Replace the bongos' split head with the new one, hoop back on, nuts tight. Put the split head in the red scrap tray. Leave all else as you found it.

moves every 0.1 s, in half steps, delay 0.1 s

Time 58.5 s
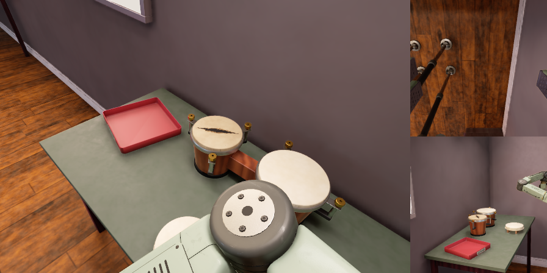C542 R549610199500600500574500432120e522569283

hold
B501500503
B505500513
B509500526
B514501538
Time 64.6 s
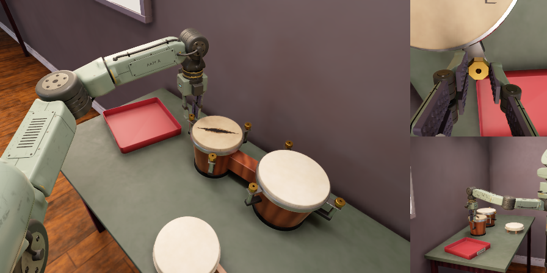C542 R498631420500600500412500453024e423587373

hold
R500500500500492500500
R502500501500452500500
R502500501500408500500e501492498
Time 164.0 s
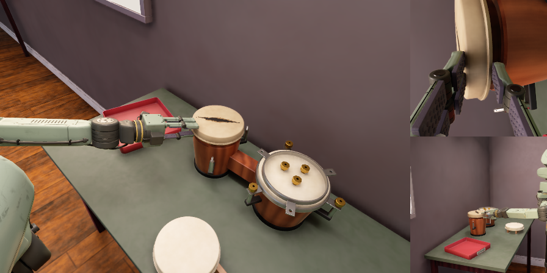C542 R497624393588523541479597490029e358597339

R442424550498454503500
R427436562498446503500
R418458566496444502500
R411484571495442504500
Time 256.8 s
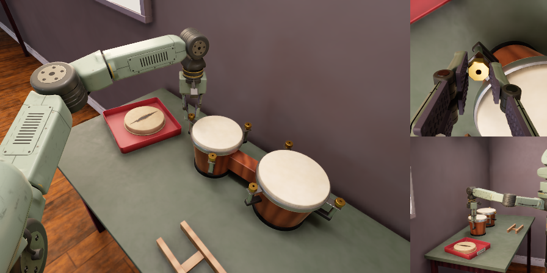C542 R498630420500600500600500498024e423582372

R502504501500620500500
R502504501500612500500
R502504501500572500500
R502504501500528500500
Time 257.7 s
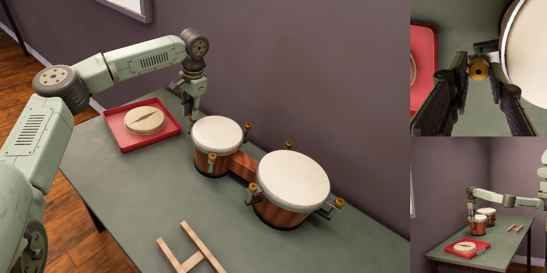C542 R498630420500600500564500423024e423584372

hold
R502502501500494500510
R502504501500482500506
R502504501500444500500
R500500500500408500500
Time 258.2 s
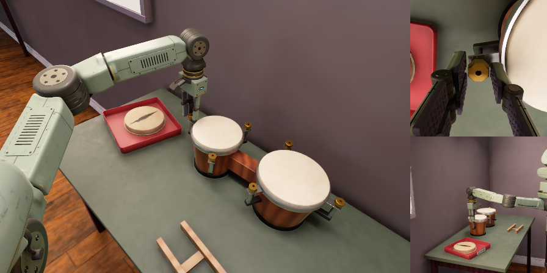C542 R498631420500600500568500427030e423584372

R500498500500390500500
R500500500500384500500
R500500500500382500500
R500500500500384500500
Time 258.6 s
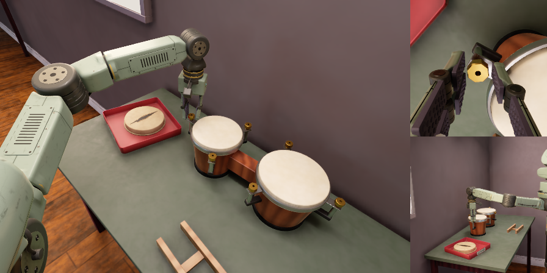C542 R498631420500600500600500492030e423582372

R500498500500382500500
R500500500500384500500
R500500500500384500500
R500500500500392500490
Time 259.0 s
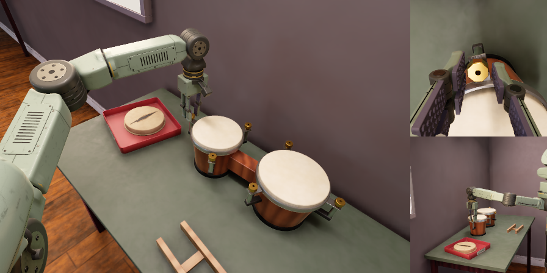C542 R498631420500600500572500569030e423580371

R500498500500436500500
R500500500500492500500
R500500500500552500500
R500500500500594500500
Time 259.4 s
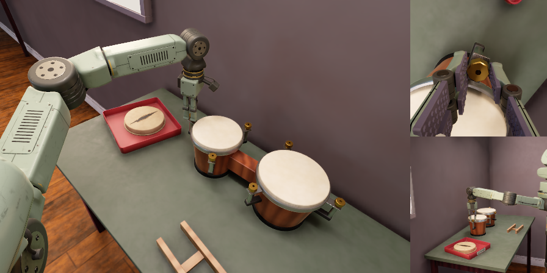C542 R498630420500600500533500594024e423578371

R500500500500612500493
R500500500500618500504
R500500500500620500500
R500500500500620500500
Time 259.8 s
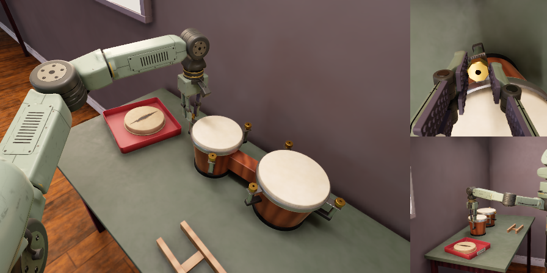C542 R498630420500600500588500547024e423581372

R500500500500620500500
R499500502500616500500
R501500503500620500500
R501500503501610498510
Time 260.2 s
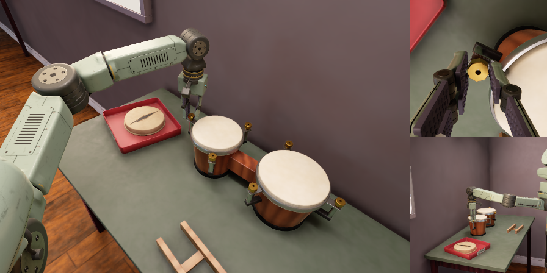C542 R498630420500600500594500465024e423583372

R502500501501564498506
R500500500500510500500
R500500500500450500500
R500500500500406500500
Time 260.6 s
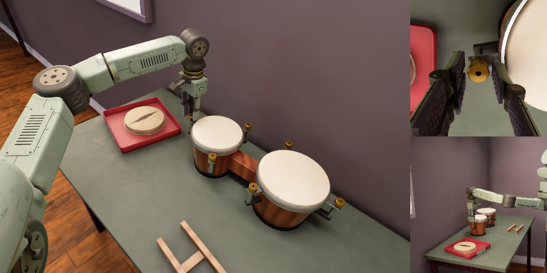C542 R498631420500600500567500426030e423584372

R500500500500386500500
R500502500500380500500
R500502500500380500500
R500500500500382500500
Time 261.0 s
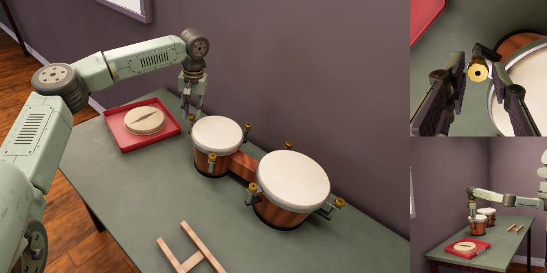C542 R498631420500600500600500491030e423582372

R500498500500380500500
R500500500500384500500
R500500500500380500500
R500500500500388500490
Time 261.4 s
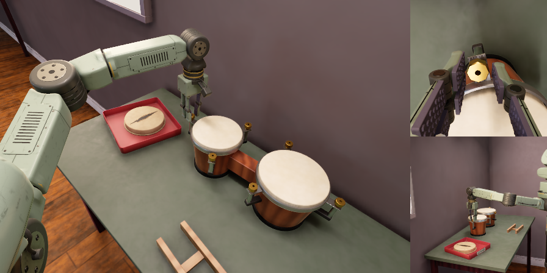C542 R498631420500600500573500568030e423580371

R500500500500434500500
R500500500500490500500
R500500500500550500500
R500500500500594500500
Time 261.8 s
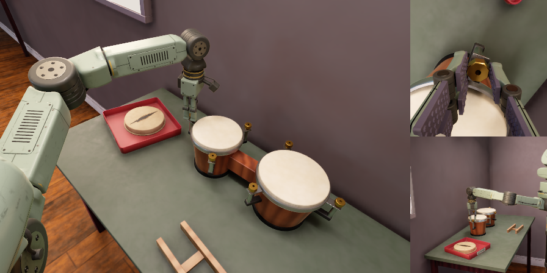C542 R498631420500600500533500594024e423578371

R500500500498616499494
R500500500500620500500
R500500500500618500500
R500500500500618500500
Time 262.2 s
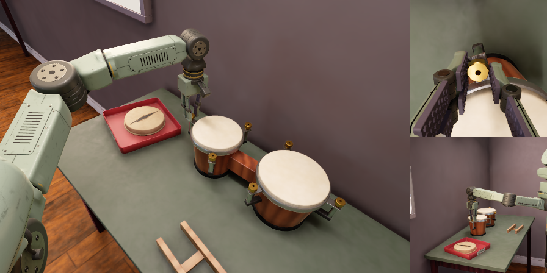C542 R498631420500600500588500547023e423581372

R500500500500618500500
R499500502500616500500
R501500503500620500500
R501500503500612500500
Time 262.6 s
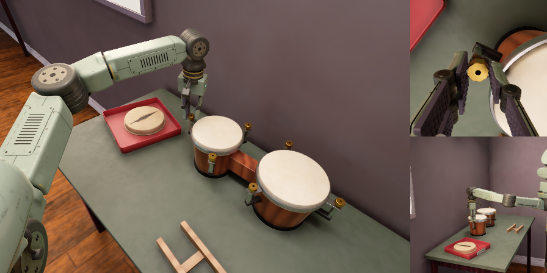C542 R498631420500600500594500466023e423583372

R501500503501572498500
R501500503501530498500
hold
hold
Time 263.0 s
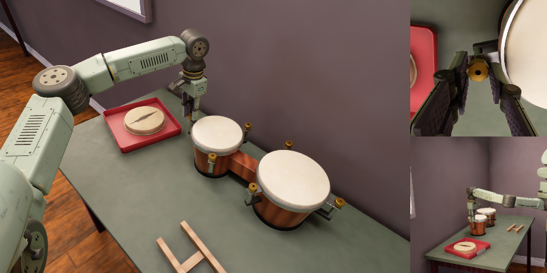C542 R498631420500600500563500422023e423584372

R500500500500500500500
hold
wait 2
R502500501500492500510
R501500503500480500506
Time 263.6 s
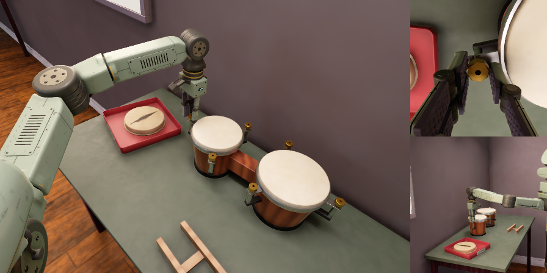C542 R498631420500600500562500422023e423584372

R502500501500444500500
R500500500500406500500
R500500500500386500500
R500500500500382500500
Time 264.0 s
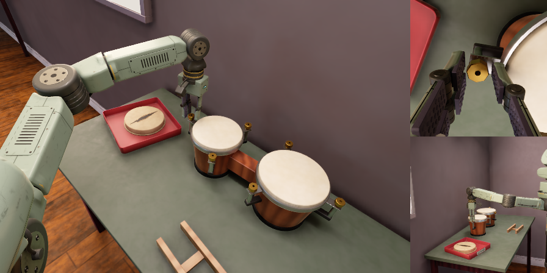C542 R498631420500600500592500460030e423583372

R500500500500384500500
R500500500500380500500
R500500500500382500500
R500500500500382500500
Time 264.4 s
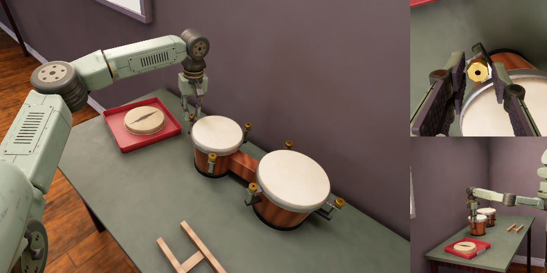C542 R498631420500600500591500542030e423581372

R500500500500380500500
R498500499500392500490
R498498499500434500500
R500498500500492500500
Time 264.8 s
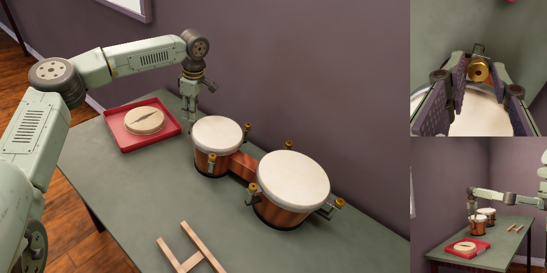C542 R498631420500600500533500594029e423579371

R502500501500552500500
R500500500500594500500
R500500500500614500500
R500500500500618500494
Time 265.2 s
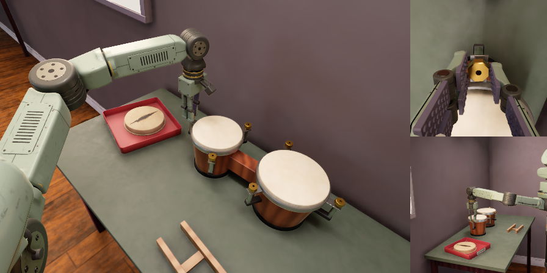C542 R498631420500600500569500572024e423579371

R500500500500616500500
R500502500500618500500
R500502500500616500500
R500502500500620500500
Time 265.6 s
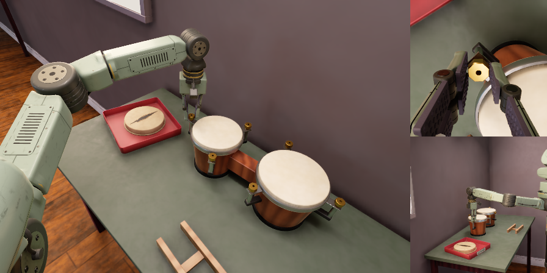C542 R498631420500600500600500496024e423582372

R500502500500618500500
R500502500500608500510
R500502500500566500506
R500500500500510500500
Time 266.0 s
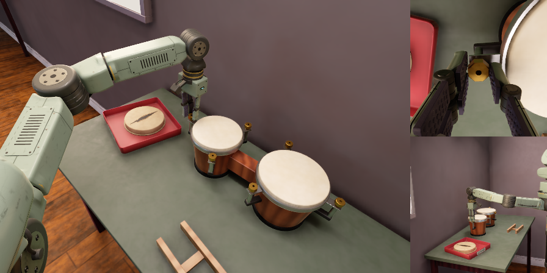C542 R498631420500600500567500426026e423583372

R500498500500450500500
R500498500500406500500
R500500500500386500500
R500502500500382500500
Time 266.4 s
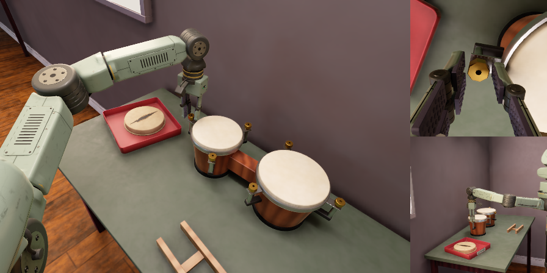C542 R498631420500600500592500460030e423583372

R500500500500382500500
R500500500500380500500
R500500500500382500500
R500500500500382500500
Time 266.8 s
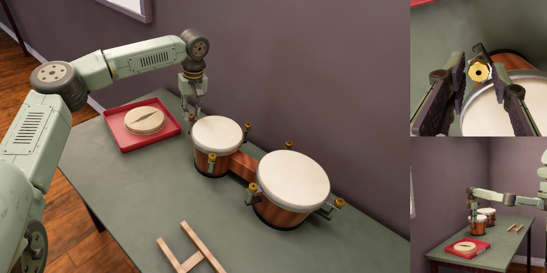C542 R498631420500600500590500543030e423581372

R502500501500382500500
R500500500500392500490
R500500500500438500500
R500498500501492498500
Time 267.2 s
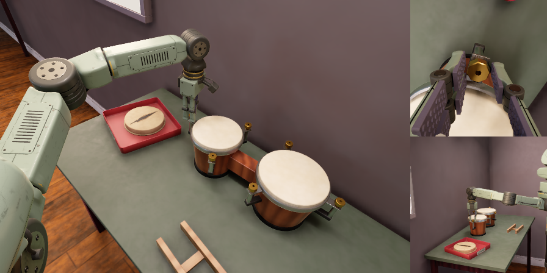C542 R498631420500600500533500594026e423579371

R501500498500550500500
R500500500500592500500
R500500500500614500493
R498500499500618500504
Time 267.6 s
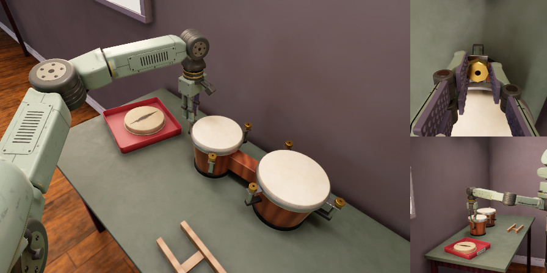C542 R498631420500600500569500573024e423579371

R500500500500618500500
R500500500500616500500
R500500500500616500500
R500500500500618500500
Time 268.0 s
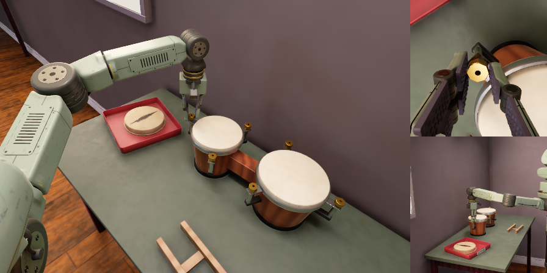C542 R498631420500600500600500496024e423582372

R500500500500618500500
R499500502500610500500
R499500502500572500500
hold
